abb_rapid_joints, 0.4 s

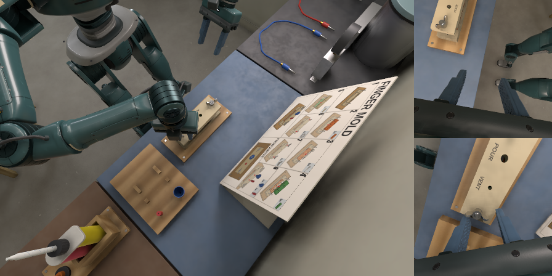R joints 69 37 -74 97 -106 95 -65, 473 -156 92, -1 1 -100, 84 54 0, 44. L joints 81 58 -87 120 -79 64 -37, 376 120 149, -5 -49 -87, -100 10 0, 56. Torso joints 452. Base. Camera 674 -281 672, -22 26 -94, 80 59 -2
T_ROB_R: MoveAbsJ [69.0,36.5,-73.8,96.7,-105.7,94.7,-65.4], vmax, fine, tool0;
T_ROB_R: g_MoveTo 43.7;
T_ROB_L: MoveAbsJ [80.7,57.8,-86.6,120.4,-78.9,64.1,-37.3], vmax, fine, tool0;
T_ROB_L: g_MoveTo 56.4;
Set_torso [452.2];
Set_base [0.0,0.0,0.0];

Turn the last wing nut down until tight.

T_ROB_R: MoveAbsJ [69.3,33.0,-74.4,96.1,-106.0,95.3,-62.5], vmax, fine, tool0;
T_ROB_R: g_MoveTo 44.0;
T_ROB_L: MoveAbsJ [80.8,57.7,-86.6,120.4,-78.9,64.1,-37.3], vmax, fine, tool0;
Set_base [0.0,0.1,0.0];
